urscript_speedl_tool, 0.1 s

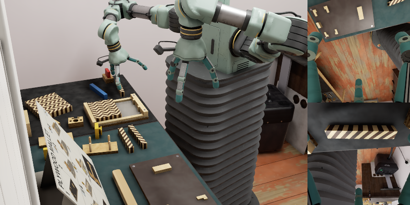R -124 746 1637, 30 95 7, 23 -15 96, 142, tips 0 -98 136, 84 49 137, -84 49 137. L 104 489 1015, 0 100 0, -61 0 80, 142, tips 0 82 147, 71 -41 147, -71 -41 147. Base. Camera 812, 0 47 88, 100 0 0

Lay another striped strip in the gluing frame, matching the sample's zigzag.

speedl(in_tool([0.000, 0.000, 0.000, 0.00, 0.00, 0.00]), a=5) # right
rq_move(0) # right
set_thumb([0.000, 0.000, 0.000]) # right
set_index([0.000, 0.000, 0.000]) # right
set_middle([0.000, 0.000, 0.000]) # right
speedl(in_tool([0.000, 0.000, 0.000, 0.00, 0.00, 0.00]), a=5) # left
rq_move(0) # left
set_thumb([0.000, 0.000, 0.000]) # left
set_index([0.000, 0.000, 0.000]) # left
set_middle([0.000, 0.000, 0.000]) # left
set_base([0.000, 0.000, 0.00])
